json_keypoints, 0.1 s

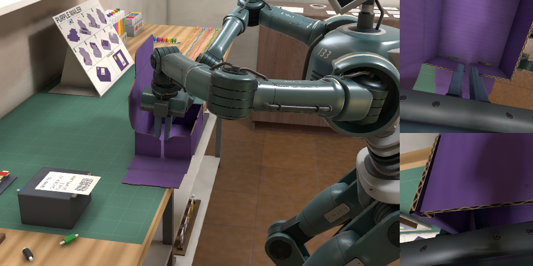R 532 -112 24, 52 -10 -85, 1 99 -11, 22. L 504 118 72, 9 -14 -99, -100 1 -9, 12. Base. Camera 233 1296 615, 13 -90 -41, -99 -16 3
{"right": {"points": [469.0, -99.8, 125.4, 531.4, -132.7, 26.1, 531.6, -90.7, 21.3]}, "left": {"points": [493.9, 135.3, 189.9, 488.3, 118.1, 70.2, 520.1, 117.7, 73.0]}, "base": [0.0, 0.0, 0.000]}

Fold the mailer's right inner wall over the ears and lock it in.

{"right": {"points": [470.1, -97.6, 108.2, 532.4, -131.8, 9.2, 532.9, -89.8, 4.1]}, "left": {"points": [495.4, 136.0, 183.7, 488.8, 119.3, 63.9, 520.8, 118.9, 66.5]}, "base": [0.0, -0.1, 0.000]}
